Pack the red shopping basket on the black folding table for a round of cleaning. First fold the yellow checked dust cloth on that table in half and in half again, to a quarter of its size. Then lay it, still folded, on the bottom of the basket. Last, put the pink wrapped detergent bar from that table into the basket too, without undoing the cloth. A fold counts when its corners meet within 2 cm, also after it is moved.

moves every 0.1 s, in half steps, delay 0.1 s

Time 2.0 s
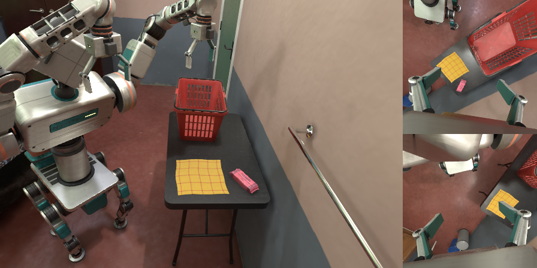C536 R429601456500600500565500576144e369577413 L510600527500600499565501576144e453575574

hold
R497492503 L497490503e487488500
R492474505499500497500e477468521 L491472507499500497500e478470502
R488450510497500497500e457440541 L488448510497500497500e473452503
R488432510e448424557 L488430510497500497500e478442500
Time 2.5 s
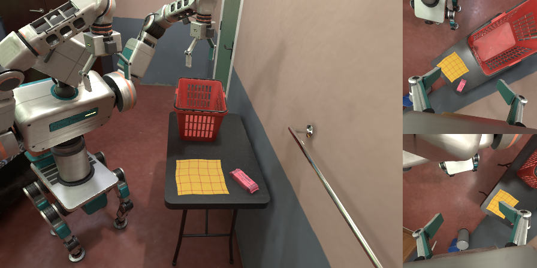C536 R429599456500600500565500576144e368576414 L510598528500600499565501576144e452573574

R493426508e454422564 L493426506e491440495
R505438498e469434554 L503440497e503444493
R510450491e476440542 L510452491e507450492
R503452497501500498500e474440535 L512462492502500501500e511454493
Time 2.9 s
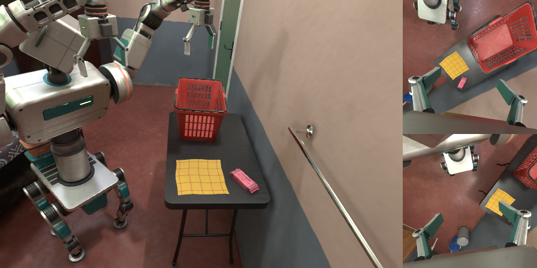C536 R427587457501600499565500576144e360563425 L509586529501600498565501576144e449563573

R493458506499500497500e474446524 L509476493502500501500e515464499
L509494493501500503500e518482498
R499492502 L509506493501500503500e513496499
hold
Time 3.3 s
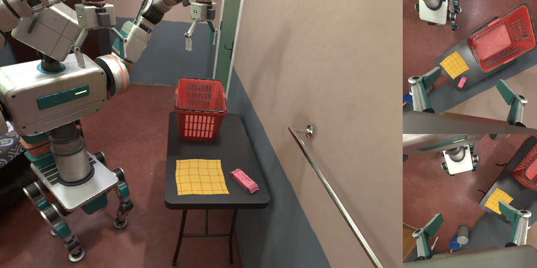C536 R426581458502600499565500576144e356554430 L510582528500600499565501576144e451557572

hold
hold
hold
hold
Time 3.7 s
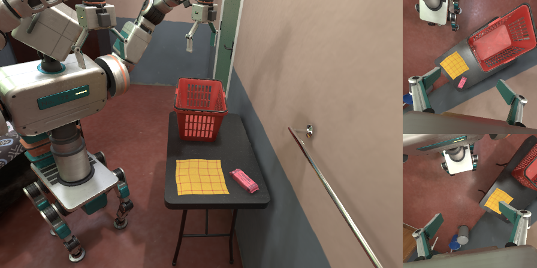C536 R427581458502600498565500576144e356554430 L510582527500600499565501576144e451557572

L504502500
L500498504
L499494515496502499500
L500492522494504498500
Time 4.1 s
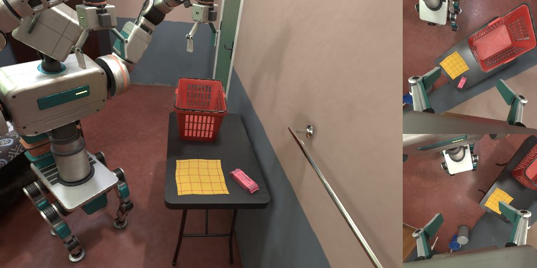C536 R427581457502600499565500576144e356554430 L511582527500600499565501576144e451557572

L505494527493504497500
L504494534490506498500
L503492544486506497500e488508544
L504490551484508496500e483512551
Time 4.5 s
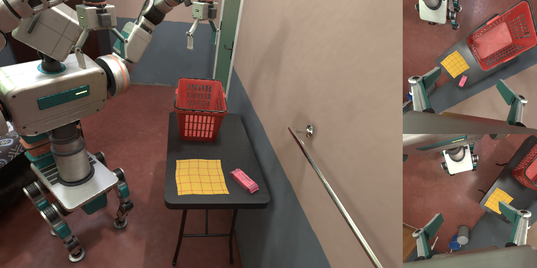C536 R427581457502600499565500576144e356554430 L511581532501600494567504574144e451558576

L506492558482510496500e483514558
R500500500 L507494560481512495500e485520563
L508498565477512493500e483526568
L508500569476514491500e483532573
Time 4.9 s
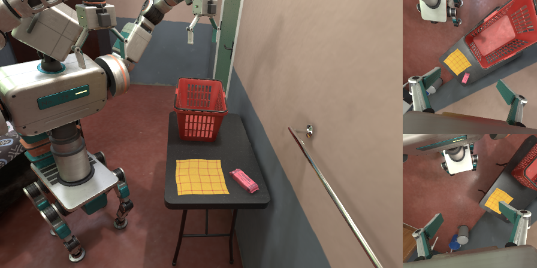C536 R427581457502600499565500576144e356554430 L512580542503599484572509569144e448560585

L507504571474516490500e482538577
L508508569472518489500e483544579
L509512567468520488500e485552580
L510516564467522485500e487560579
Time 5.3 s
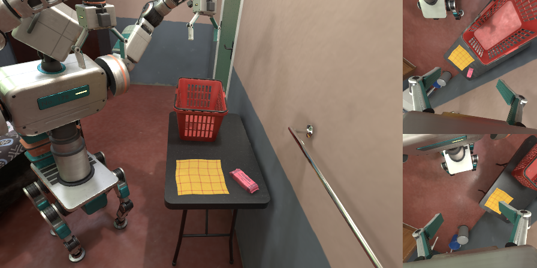C536 R427581457502600499565500576144e356554430 L513581553506594467578515560144e445566598

L512522558465524485500e491568576
L514526548464526482500e496574573
L515528540462528481500e500580568
L517528530461528479500e505586562
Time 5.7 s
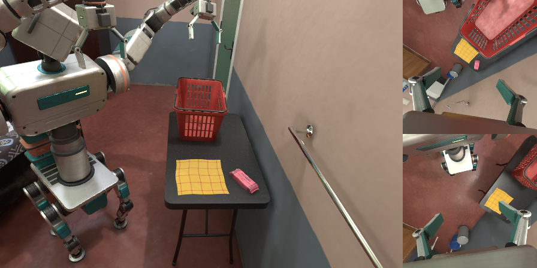C536 R427581457502600499565500576144e356554430 L516585563509584447588519544144e444577612

L519532518459530478500e512590554
L522534504460530476500e517596545
L526540493459530478500e527600536
L527548478460528481500e535604526
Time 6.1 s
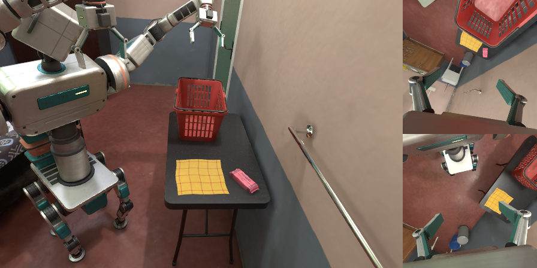C536 R427581457502600499565500576144e356554430 L519590566508568427596514524144e445593622

L532560461463528486500e549606512
L533576440469530492500e560608495
L534594415475530499500e572606478
L529608389483532506500e581604460
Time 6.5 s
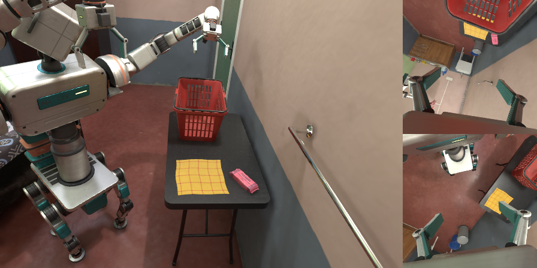C536 R427581458502600498565500576144e356554429 L524600559499550414599510505144e453611625

L521614365489536511500e591594440
L507614345498538512500e597580423
L494610329505540508500e596564410
L482602320512542502500e590548397
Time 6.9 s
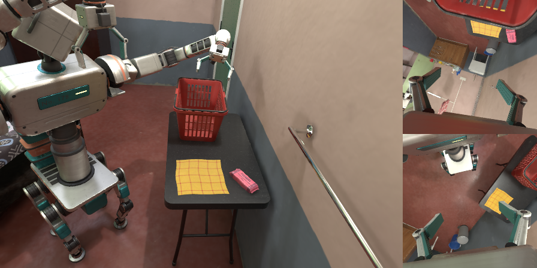C536 R427581458502600498565500576144e356554430 L527619536478545413597515483144e467627616

L475588317515542495500e585528389
L470580318516542485500e579512382
L472574325518542475500e569494379
L476570337518542464500e557480383
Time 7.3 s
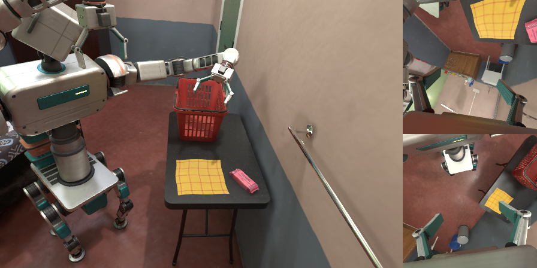C536 R427581458502600498565500576144e356554430 L523635505459553425591514461144e482634598

L485564353518542453500e548466385
L493558371518542447500e537456390
L504550386517540442500e529448395
L512542400518540441500e520442401
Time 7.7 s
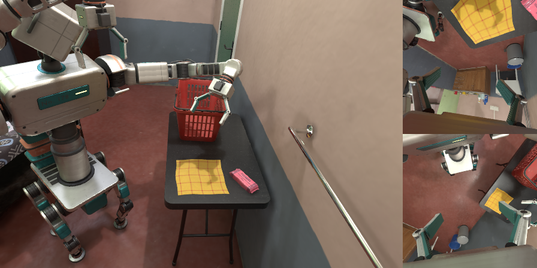C536 R427581458502600498565500576144e356554430 L520645480459571443579497439144e491629577

L519534415518540441500e511438408
L523522427520540441500e502436415
L527510440520538441500e497434422
L532502450521536444500e493438427
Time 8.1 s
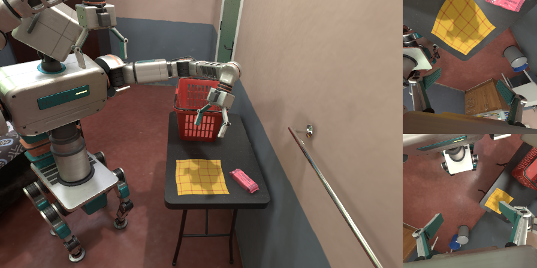C536 R427581458502600498565500576144e356554430 L523651466474588460558481421144e494619561

L535494458520532446500e490438436
L538486467521530450500e485440443
L537478475520528452500e482440451
L535472481521526457500e481446454
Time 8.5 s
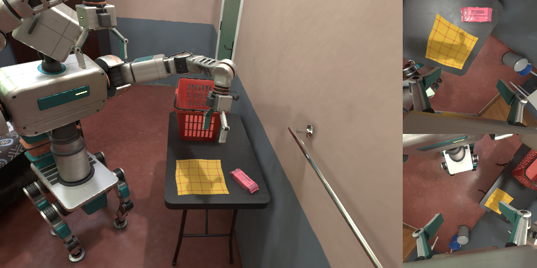C536 R427581457502600498565500576144e356554430 L529650459496596474535477409144e492608549

L534472485519522462500e481450461
L532472489517518466500e482454463
L529472492515516471500
L522472493514514475500
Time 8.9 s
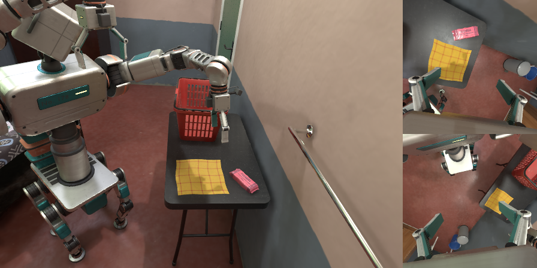C536 R427581457502600498565500576144e356554430 L535645456515598484518482403144e489600542

L517476496510510480500
L514484497508506486500
hold
L504496500503502497500
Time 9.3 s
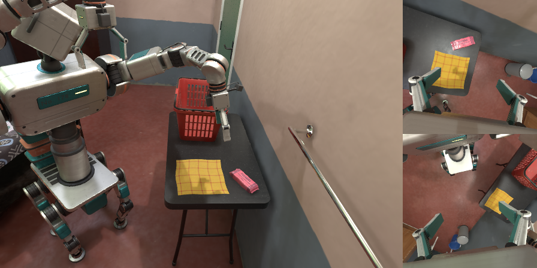C536 R427581457502600498565500576144e356554429 L538641455525596488510486402144e487595538

L500498500
hold
hold
hold
R501500498500502500500
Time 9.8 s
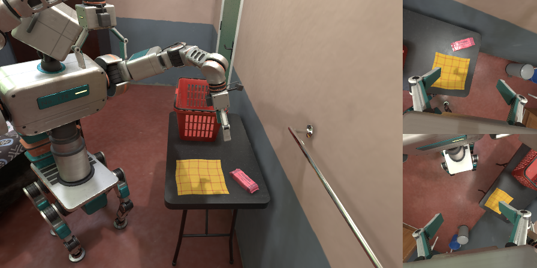C536 R427581457502600498565500576144e356554429 L538641455525596489509487401144e487595537

R503504497498504499500
R507508492498508499500
R511512489498512499500
R515516484497516497500
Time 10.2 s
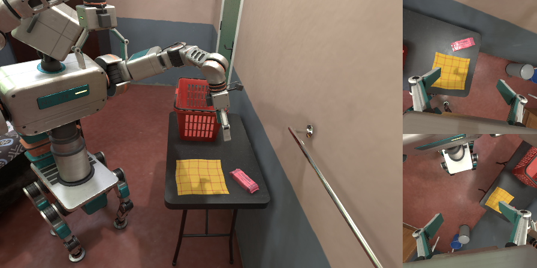C536 R428582457502600498567500574144e356554429 L538641455525596489509487401144e487595538

R517520478497520497500
R520526475495524496500
R526530471495530496500
R529534468495534496500e518518475
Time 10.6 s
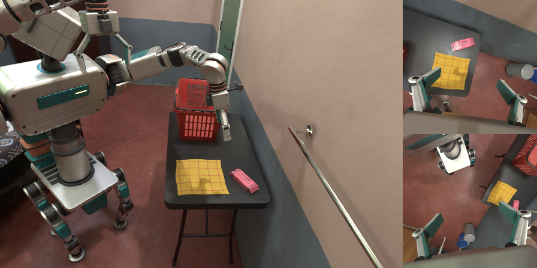C536 R430585453504600495576500565144e357555427 L538641455525596489509487401144e487595538

R532536467496536494500e519522471
R535540464495540492500
R538544463495542490500
R541548464496546488500
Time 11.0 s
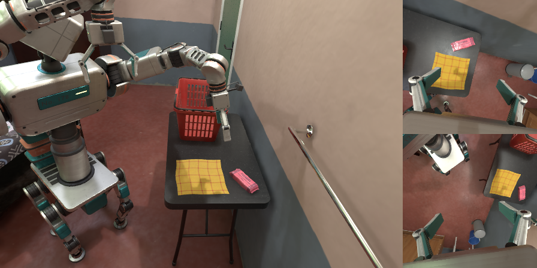C536 R436592447506599491588499547144e361558422 L538641455525596489509487401144e487595538

R541550464497548486500
R545552466497550484500
R547554466500550483500e524532460
R548556469501552481500e524536458
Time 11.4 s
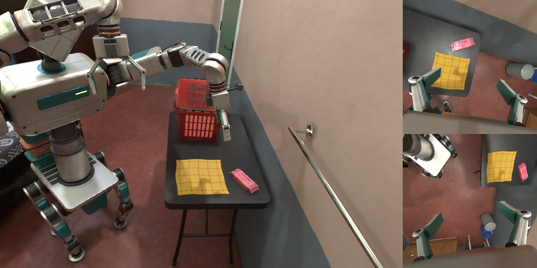C536 R443600441510599487598492521144e363562417 L538641455525596489509487401144e487595538

R548558469503554480500
R549560472504554478500
R548558475507554477500
R548558482509554476500
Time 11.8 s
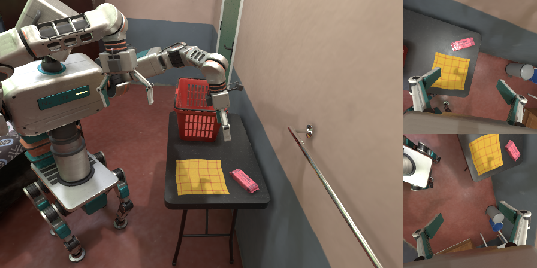C536 R451610436517597485598481490144e367568410 L538641455525596489509487401144e487595538

R548558486514554475500
R548556490516554474500
R548554492519552473500
R544552497521552474500
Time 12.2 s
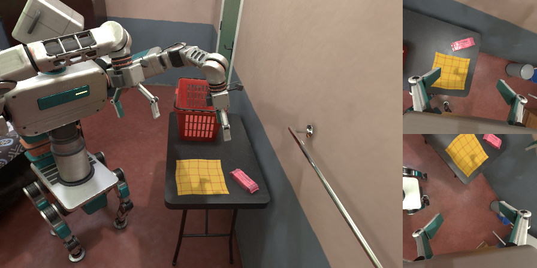C536 R460620434526595485586470458144e371575404 L538641455525596489509487401144e487595538

R542550501523550474500
R541548505524548475500
R540544509526546476500
R534540511528544476500
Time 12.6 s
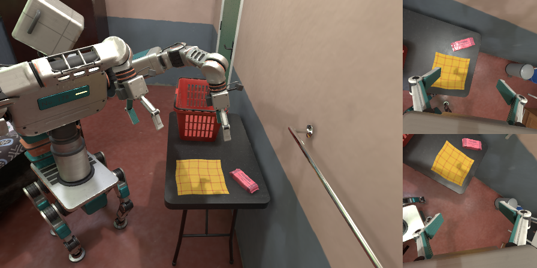C536 R467628434536593488565466432144e373582398 L538641455525596489509487401144e487595538

R531536514529540479500
R529534515529538479500e506538472
R526530516530536482500
R523526517530534483500
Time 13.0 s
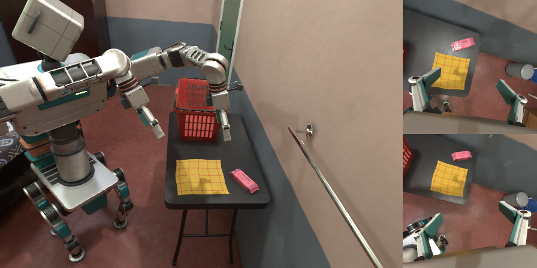C536 R472634436545589493542472414144e375590393 L538641455525596489509487401144e487595538

R522524517529530485500
R519522518526526486500
R516518515524524488500e500526483
R513514516523520490500
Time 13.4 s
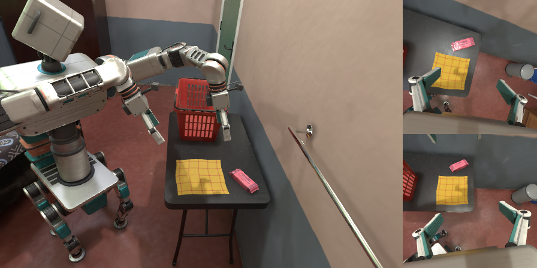C536 R476638439552585499524484404144e376596389 L538641455525596489509487401144e487595538

R510510512520518493500
R508510512517514494500
R508508507512512496500
R504506506510508497500
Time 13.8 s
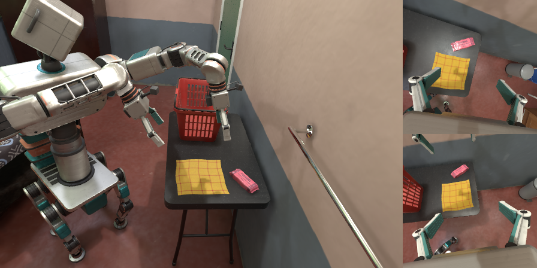C536 R478640441556583503513495401144e377600387 L538641455525596489509487401144e487595538

hold
R500502504503502499500
hold
R502500501
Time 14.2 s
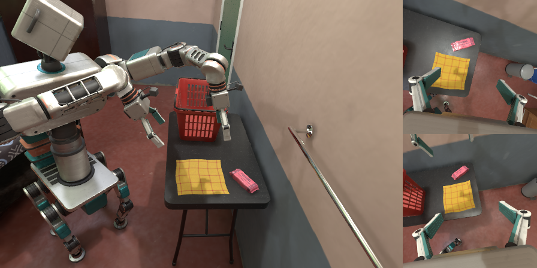C536 R478641442557582504510498401144e377601386 L538641455525596489509487401144e487595538

hold
hold
hold
R504522500501500503487 L503520497499500502487
R509546499500500504463 L508544495501500503463
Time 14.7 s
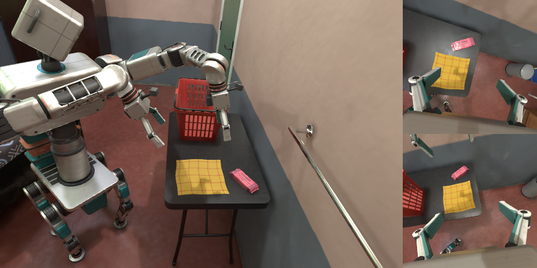C536 R478641442557582504510498401144e377601387 L538641455525596489509487401144e487595538

R517578500500500506500 L514576490504500506500
R523600500501500509460 L519598488505500508460
R526616499500500511460 L520610486507500509460
R525620501500500513460 L520616486507500509460
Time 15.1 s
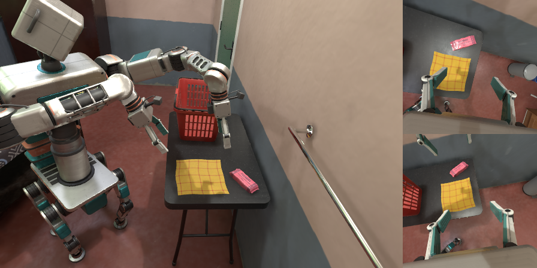C536 R480651442554584504510498401102e380606387 L540651454522597491510489401106e488600535

R525624501500500513460 L521620484509500510460
R525624501499500515463 L523622485508500512460
R523624500501500513500 L520620486508500512473
R523622500500500513500 L520618486507500509500
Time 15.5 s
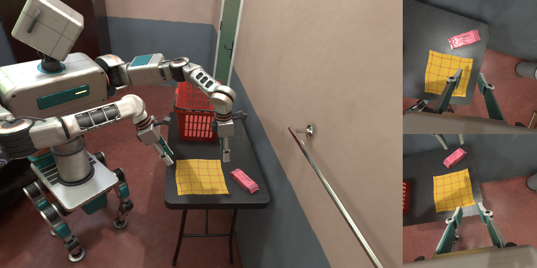C536 R485672442547588504510499401034e385617391 L543671451516599496510494401038e490610527

R522618500500500511500 L519614488506500507500
R521614501499498508500 L516608487504500506500
R517596500500500506500 L512592490
R511574500 L509570493501500503500
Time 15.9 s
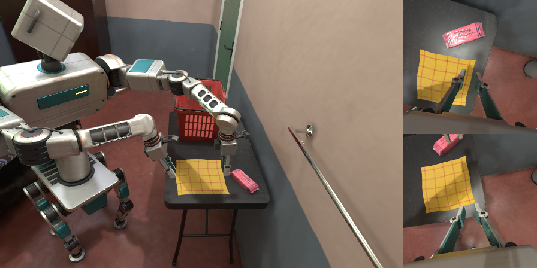C536 R489692442541591504511500401026e390628396 L547691449510599500511499401026e488622516

R506540500499500502500 L505540498
R502518501
hold
hold
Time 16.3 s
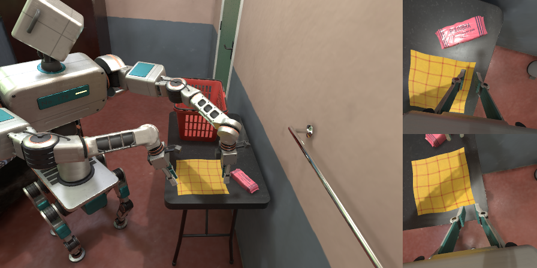C536 R490702442539592504511500401026e391633399 L548700448509600500511499401026e487628512

hold
R500504500 L500504500
R508518501501502498500 L503520499501500498500
R517538500501502496500 L507542498501500496500
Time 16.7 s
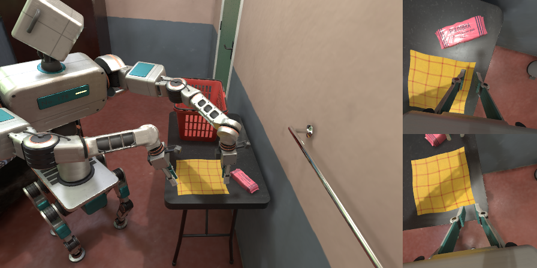C536 R490702442539592504511500401026e391633399 L548700448509600500511499401026e487628512

R525556501502502494500 L510560495502502494500
R530562501500502494500 L510568495503502493500
R527560502500502494500 L510564495501502492500
R525552503500502494500 L508558497501502492500
